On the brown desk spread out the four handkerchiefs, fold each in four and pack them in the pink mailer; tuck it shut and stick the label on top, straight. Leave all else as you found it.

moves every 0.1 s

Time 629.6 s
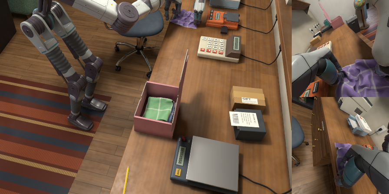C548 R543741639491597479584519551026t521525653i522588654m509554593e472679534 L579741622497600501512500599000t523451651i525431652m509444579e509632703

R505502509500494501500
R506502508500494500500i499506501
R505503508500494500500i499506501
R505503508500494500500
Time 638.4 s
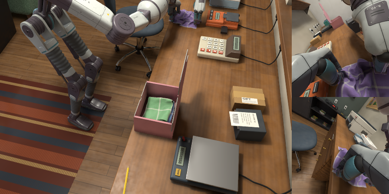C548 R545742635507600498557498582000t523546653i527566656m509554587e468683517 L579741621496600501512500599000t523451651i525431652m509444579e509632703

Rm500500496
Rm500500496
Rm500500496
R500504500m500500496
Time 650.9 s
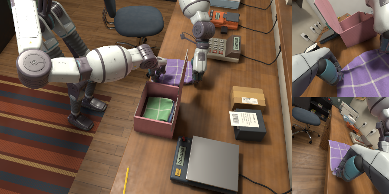C548 R513741495503600497564500577000t522546653i526565655m509556579e397664427 L560742491497600502501498600000t522451651i525431652m509444579e532637612

R500502500501500499500 L500501500
R499502499502500499500 L500503500501500500500
R499502499502500498500 L500503499
L500502499501500500500
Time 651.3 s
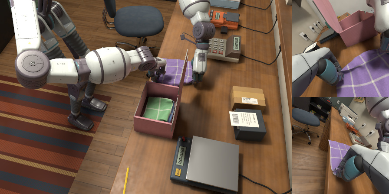C548 R513742495505600500564497577000t522546653i526565655m509556579e396664427 L560744491497600503501497600000t522451651i525431652m509444579e532637611

R500501500
hold
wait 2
Rt501516495i502484494m500500501 Lt500493498i501507498m500500501
R499500498t501509497i501493497m500499506 L500500498t500501500i500501500m500502504
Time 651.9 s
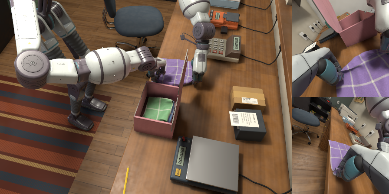C548 R513742495505600500564497577000t522546653i525565655m509556579e395665427 L560744491497600503501497600000t522451651i525431652m509444579e532637610

R498500497t500502499i499502499m500499511 L500500497t499510502i499493502m500500507
R498501497t500496500i499508500m500501509 L499500496t499514502i498488502m500501508
R498500498t500498501i499504500m500500507 L500500496t499510502i499491502
R498500498t500495501i499506500m500500504 L500500496t500508501i499493501m500500503
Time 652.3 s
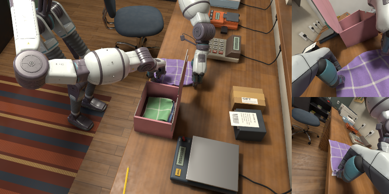C548 R512742494505600500564497577000t521545653i524571655m509555590e394664427 L560744489497600503501497600009t521463653i523421655m509446588e532637609

R498500498t500497500m500499503 L500500497t500503500i499497500m500500503
R498501498t500494500i499505500 L500501497t500505500i499493500
R498501497t500498500i500501500 L501501497t500501500i499497500m499500503
R498500497t500496500i499503500 L501501496t500504500i499493500m499500503
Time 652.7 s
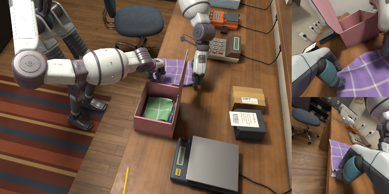C548 R512742493506600500564497577003t521541653i524576655m509554593e393664427 L560744488497600503501497600015t521467653i523417654m509446591e532638608

R498500497i500502500 L500501496
R498501498t500493500i499506500 L500501496t500506500i499491500
R498501498t501497500i500502500 L500501497t500503500i499494501
R498500498t501494500i500504500 L500501497t500505500i499492500
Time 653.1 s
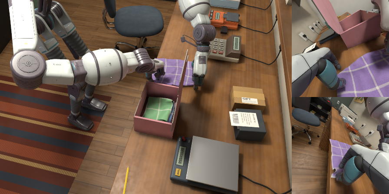C548 R511742492506600499564497577010t521537653i523580655m509554593e392664426 L560744486497600503501497600023t521472653i522410654m508446593e531638606

R498500497t501496500i500502500 L500501496t500505500i498491500
R499501497501500500500t500493500i499505500 L500501496
R499501497t500498500i500502500 L500501496i499495500
R498501497t500495501i499505500 L500501497
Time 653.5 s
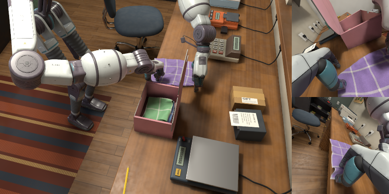C548 R510742491506600500564496577017t522532653i523584655m509554593e391664426 L560743485497600503501497600032t521477653i521403654m508446593e531639605

Rt500491501i499507500 L500501498i500499500
R499501499t500489501i499507500 L500501499i500500501
Rt500490500 Li500501500
Li500502500
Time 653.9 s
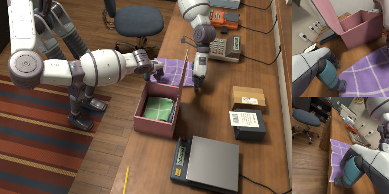C548 R510742491505600500564496577029t521523654i522591655m509554593e391664426 L560743484497600503501497600032t521477653i521403655m508446593e531639605

Li500502500
Li500503500
hold
Rt500499500 L500501500500501500500i500503500
Rt500499500 L501501500499503500500i500504500
